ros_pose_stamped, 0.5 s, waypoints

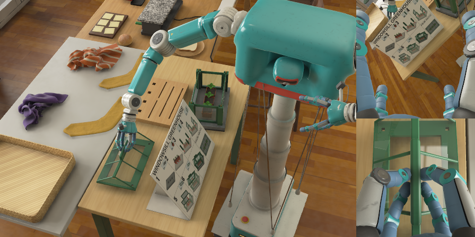R 458 -561 115, 67 14 -73, -37 -79 -49, 14, tips 0 -14 123, 14 0 123, 0 14 123, -14 0 123. L 314 144 518, -12 -85 -51, -99 5 13, 126, tips 0 73 123, 73 0 123, 0 -73 123, -73 0 123. Base. Camera 1376 222 1564, -60 -33 -73, -45 89 -3
right_pose: {position: {x: 0.4585, y: -0.5613, z: 0.1145}, orientation: {x: -0.890, y: 0.271, z: -0.321, w: 0.175}}
right_gripper: {position: 0.0143}
right_thumb: {thumb_x: 0.0000, thumb_y: -0.0138, thumb_z: 0.1227}
right_index: {index_x: 0.0138, index_y: 0.0000, index_z: 0.1226}
right_middle: {middle_x: 0.0000, middle_y: 0.0139, middle_z: 0.1231}
right_ring: {ring_x: -0.0137, ring_y: 0.0000, ring_z: 0.1232}
left_pose: {position: {x: 0.3144, y: 0.1443, z: 0.5178}, orientation: {x: 0.621, y: -0.609, z: 0.295, w: 0.396}}
left_gripper: {position: 0.1261}
left_thumb: {thumb_x: 0.0000, thumb_y: 0.0727, thumb_z: 0.1231}
left_index: {index_x: 0.0728, index_y: 0.0000, index_z: 0.1231}
left_middle: {middle_x: 0.0000, middle_y: -0.0728, middle_z: 0.1231}
left_ring: {ring_x: -0.0728, ring_y: 0.0000, ring_z: 0.1231}
base: {forward: 0.0000, left: 0.0000, turn_left: 0.000}

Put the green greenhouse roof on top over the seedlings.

right_pose: {position: {x: 0.4575, y: -0.5595, z: 0.1731}, orientation: {x: -0.891, y: 0.267, z: -0.321, w: 0.177}}
right_gripper: {position: 0.0003}
right_thumb: {thumb_x: 0.0000, thumb_y: 0.0082, thumb_z: 0.1087}
right_index: {index_x: -0.0163, index_y: 0.0000, index_z: 0.1005}
right_middle: {middle_x: 0.0000, middle_y: -0.0181, middle_z: 0.1001}
right_ring: {ring_x: 0.0184, ring_y: 0.0000, ring_z: 0.0992}
left_pose: {position: {x: 0.3137, y: 0.1447, z: 0.5180}, orientation: {x: 0.621, y: -0.609, z: 0.295, w: 0.396}}
base: {forward: 0.0002, left: 0.0000, turn_left: 0.000}
